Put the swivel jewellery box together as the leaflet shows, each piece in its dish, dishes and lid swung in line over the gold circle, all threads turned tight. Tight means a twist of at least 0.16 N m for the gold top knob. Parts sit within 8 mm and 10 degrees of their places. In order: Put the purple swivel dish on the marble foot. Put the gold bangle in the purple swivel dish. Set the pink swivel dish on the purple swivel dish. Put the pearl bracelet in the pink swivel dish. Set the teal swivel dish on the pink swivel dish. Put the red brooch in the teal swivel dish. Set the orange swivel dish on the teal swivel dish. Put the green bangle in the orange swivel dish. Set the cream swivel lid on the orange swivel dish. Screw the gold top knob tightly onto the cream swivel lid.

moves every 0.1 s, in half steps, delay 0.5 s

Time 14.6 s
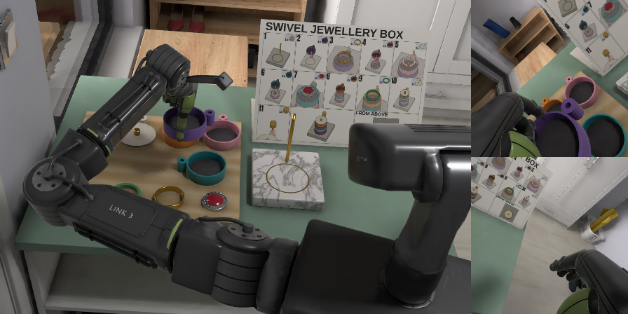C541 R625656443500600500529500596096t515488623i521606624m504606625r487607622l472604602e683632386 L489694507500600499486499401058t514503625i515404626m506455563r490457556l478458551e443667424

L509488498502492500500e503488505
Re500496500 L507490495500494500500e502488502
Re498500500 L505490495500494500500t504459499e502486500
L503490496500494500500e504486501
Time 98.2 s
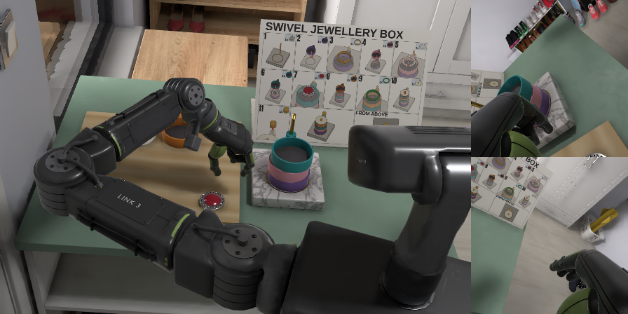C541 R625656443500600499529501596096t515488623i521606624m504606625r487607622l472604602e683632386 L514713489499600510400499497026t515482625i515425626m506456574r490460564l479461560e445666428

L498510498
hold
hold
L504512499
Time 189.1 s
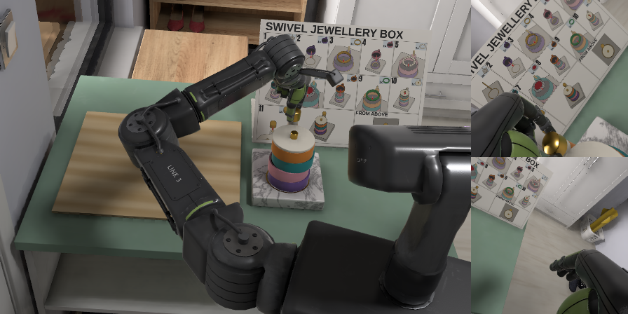C541 R625656443500600499529501596096t515488623i521606624m504606625r487607622l472604602e683631385 L547693518499600500453500412008t514468624i518434625m507456565r490458558l478460552e474667457

L502498492500588502500t507476491i501526490m500499499r500499499l500499500
L502498492498564502500t504488496i500513496m500500499
L500498492498528502500t501500500i501500500m500501500r500501500l500501500
Lt500502500i501497500m500501501r500501501l500501500
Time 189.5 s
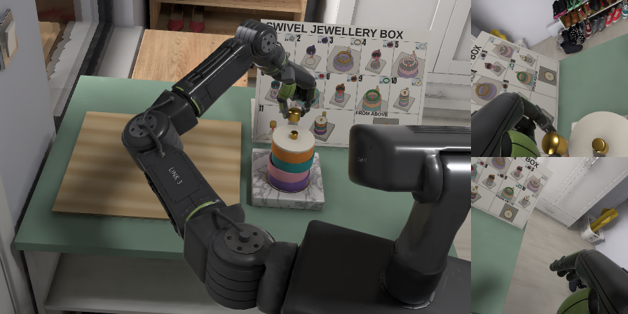C541 R625656443500600499529501596096t515488623i521606624m504606625r487607622l472604602e683631385 L547693518500600500406500467008t512468623i519434625m507455564r490458556l478459551e477669459

hold
L499498494i500499500
L501498496500500502500
L502498498500484502500t501499500i500503500
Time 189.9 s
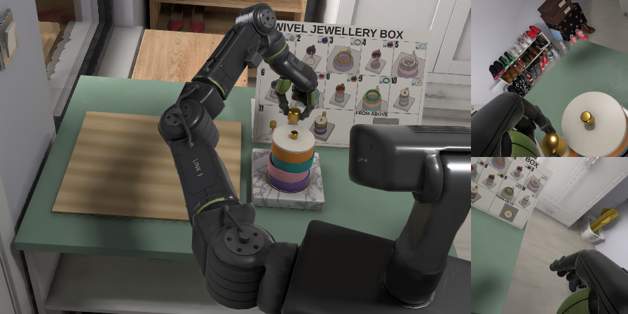C541 R625656443500600499529501596096t515488623i521606624m504606625r487607622l472604602e683631385 L547693518501600500404501529009t512469623i518434625m507455563r490457556l478458551e493666465

L500498500500452502500
L498498498502424500500t500498499e422514473
L498496498502406500500t500497499i500502500
L498498498500400498500t501497499
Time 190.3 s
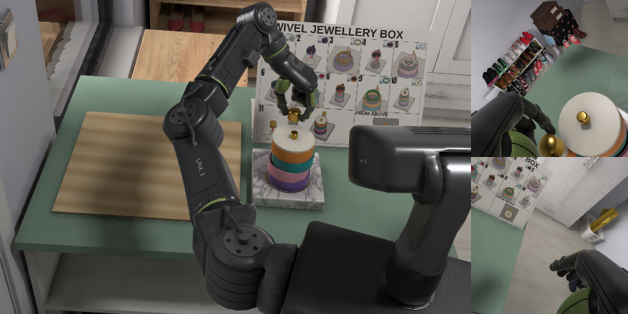C541 R625656442500600500529500596096t515488623i521606624m504606625r487607622l472604602e683631385 L547693517501600500405501531012t511471624i519432625m507456564r490458557l478459551e493666465

L500498500500402498500
L500498500500404498500i500504499
L500498500500402498500i500505499
L498498500500400500500
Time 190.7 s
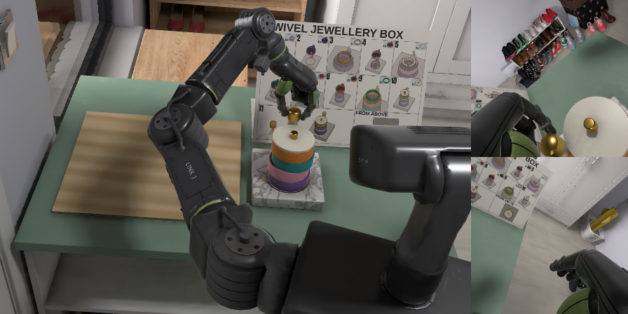C541 R625656443500600499529501596096t515488623i521606624m504606625r487607622l472604602e683632385 L547693518499600500400499499012t512472624i519433625m507456564r490458557l478459551e484668462

L498498500500396500500i499505499
L498498500500394500500t500497500
L498496498500402500500i499506499
L496498497500418500500
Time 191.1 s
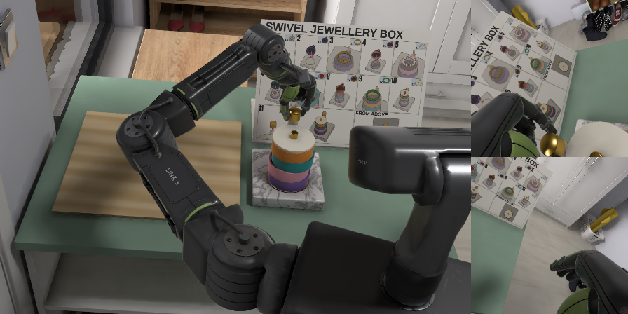C541 R625656442500600499529501596096t515488623i521606624m504606625r487607622l472604602e683632385 L547693517500600500427499432012t512471623i519433626m507456564r490458557l478459551e473668457

L496498497502452500500t499496499i500506498
Li500506498
L496498497500498500500
Li500506498
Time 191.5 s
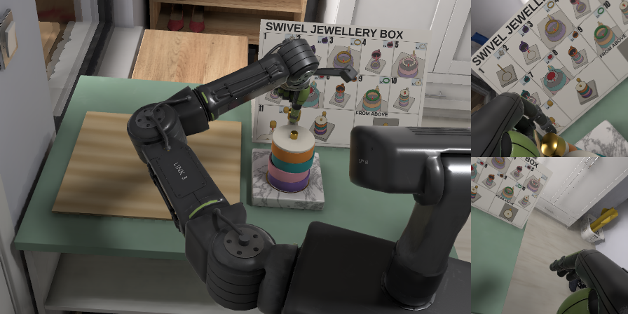C541 R626656442500600499529501596096t515488623i521606624m504606625r487607622l472604602e683632385 L548693518500600499496499400012t513471623i519433625m507456564r490458557l478459551e480665460

Lt499495499
hold
Li499506499
Lt504495499i497503499m500501510r500502509l501502508
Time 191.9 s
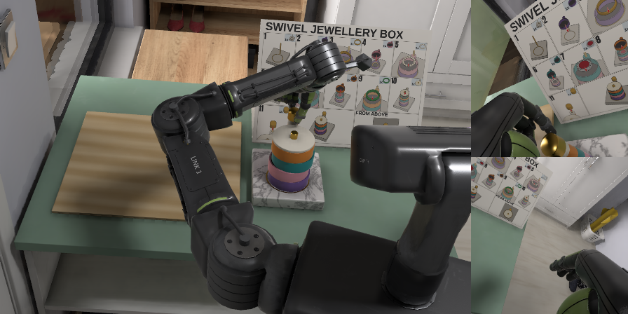C541 R626656443500600499529501596096t515488623i521606624m504606625r487607622l472604602e683631385 L548693518500600501535501406012t512472624i519434625m507456564r490458557l478459551e487664463

Lt505486497i499511497m500501508r500501507l501501507
Lt505477492i501521492m500500503r500500503l501500503
Lt503474490i503525490m500500497r500500497l501499498
L498496498500506500500t502478492i503522492r500500497
L498496498500532500500t502475491i503524491m500500497r500500497l501499498e475498491
